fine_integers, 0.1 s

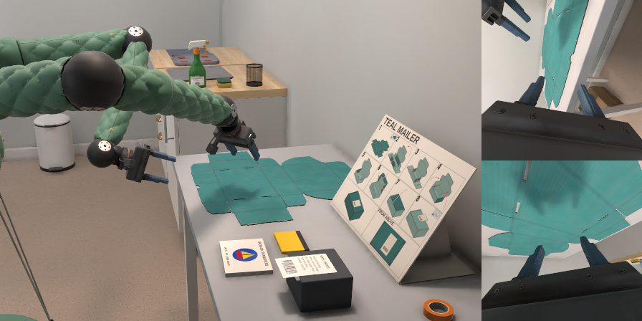R 896 -146 119, 43 44 -79, -71 71 0, 70. L 670 -58 52, 94 0 -34, -34 1 -94, 65. Base. Camera 535 -1684 700, 21 91 -36, 98 -22 0
89569,-14584,11876,-9608,23207,3329,7000,66985,-5764,5173,-14569,14692,-10224,6500,0,0,0

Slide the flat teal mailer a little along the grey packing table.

92609,-12076,7371,-9514,23165,3212,7000,66663,-6307,2514,-14006,14109,-10707,6500,-3,-4,0
